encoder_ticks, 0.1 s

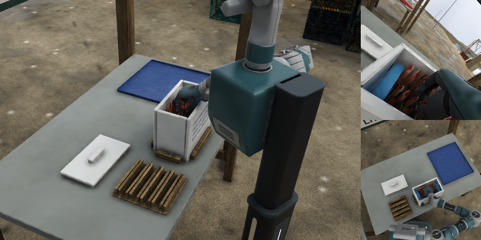R joints 56 60 -86 129 17 -50 62, 456 -83 169, 19 9 -98, 86 46 21, 6, tips 14 36 125, 24 56 126, 7 57 126, -10 42 58, -22 41 52. Torso joints 733. Base. Camera -558 764 1063, 63 -52 -58, -61 -79 4
2681,2734,1067,3517,2244,1485,2749,6,14,36,125,24,56,126,7,57,126,-10,42,58,-22,41,52,733,0,0,2048

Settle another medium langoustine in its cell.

2681,2734,1067,3517,2244,1484,2749,8,14,35,125,24,58,126,7,58,126,-10,42,58,-21,41,53,733,0,0,2048
